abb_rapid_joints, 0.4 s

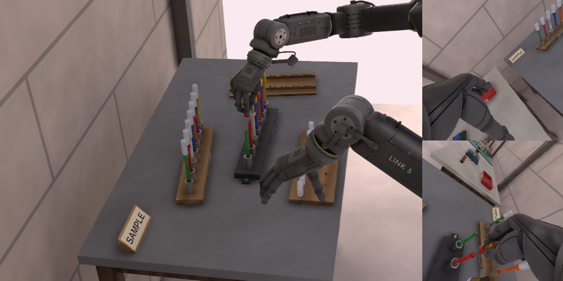R joints 63 39 -61 99 75 -60 -15, 555 -74 974, 14 6 -99, 43 90 11, 3, tips 12 30 104, 20 46 106, 5 45 104, -8 35 47, -18 35 43. L joints -66 73 94 125 88 -81 18, 364 437 1117, 0 0 -100, -100 0 0, 81, tips 13 10 103, 18 -89 104, 3 -90 105, -11 -90 102, -24 -88 86. Torso joints 725. Base. Camera 217 1435 1929, 23 -80 -56, -97 -22 -9
T_ROB_R: MoveAbsJ [62.6,39.2,-60.9,98.8,75.0,-59.9,-14.6], vmax, fine, tool0;
T_ROB_R: g_MoveTo 2.6;
T_ROB_R: Set_thumb [11.6,30.5,104.3];
T_ROB_R: Set_index [20.0,46.0,105.7];
T_ROB_R: Set_middle [5.2,45.5,104.4];
T_ROB_R: Set_ring [-8.2,35.3,47.4];
T_ROB_R: Set_little [-18.1,34.8,42.8];
T_ROB_L: MoveAbsJ [-66.0,72.8,93.8,125.2,88.2,-80.8,18.3], vmax, fine, tool0;
T_ROB_L: g_MoveTo 80.6;
T_ROB_L: Set_thumb [12.6,10.4,103.3];
T_ROB_L: Set_index [17.7,-89.1,104.2];
T_ROB_L: Set_middle [3.4,-89.6,105.2];
T_ROB_L: Set_ring [-10.5,-90.1,102.1];
T_ROB_L: Set_little [-23.6,-87.9,85.7];
Set_torso [725.5];
Set_base [0.0,0.0,0.0];

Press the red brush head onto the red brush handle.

T_ROB_R: MoveAbsJ [62.0,39.5,-60.7,98.9,75.4,-59.4,-14.9], vmax, fine, tool0;
T_ROB_R: g_MoveTo 0.0;
T_ROB_R: Set_thumb [13.0,40.2,101.4];
T_ROB_R: Set_index [18.4,39.4,103.2];
T_ROB_R: Set_middle [4.6,43.7,103.5];
T_ROB_R: Set_ring [-8.3,34.8,47.3];
T_ROB_R: Set_little [-17.9,34.8,42.8];
Set_base [0.0,-0.1,0.0];
